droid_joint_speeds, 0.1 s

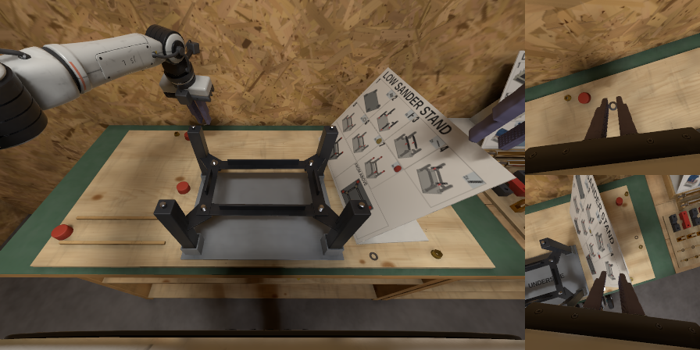R joints 144 71 -109 117 -72 105 70, 378 -349 323, 23 -7 -97, -42 -91 -3, 27. L joints 96 19 -104 46 -85 67 19, 713 200 126, 34 -3 -94, -16 -99 -3, 18. Torso joints 355. Base. Head 0 50. Camera 147 0 505, 64 0 -77, 0 -100 0

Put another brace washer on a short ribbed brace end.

[0.00, -0.01, 0.00, -0.02, 0.01, 0.01, 0.00, 0.79, 0.49, 0.29, -0.06, 0.56, 0.39, 0.42, -0.65, 0.87, -0.006, 0.000, 0.000, 0.00, 0.00, 0.00]
